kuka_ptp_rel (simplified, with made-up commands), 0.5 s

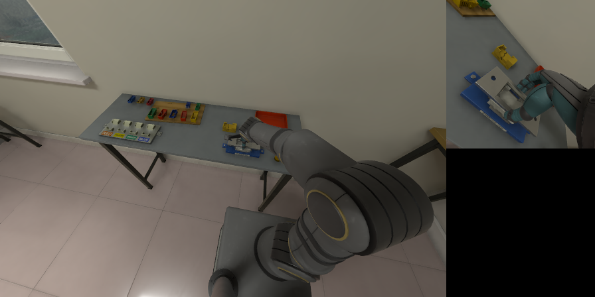R joints -77 2 -51 124 -35 25 56, 444 157 54, 0 0 -100, 100 0 0, 48, tips 13 5 105, 20 66 106, 5 66 105. Torso joints 387. Base. Camera 12 173 576, 58 11 -81, 19 -98 0

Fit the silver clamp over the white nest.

PTP_REL {A1 0.24, A2 0.97, A3 0.08, A4 0.15, A5 0.55, A6 -0.94, A7 -0.03}
GRIP(33.4)
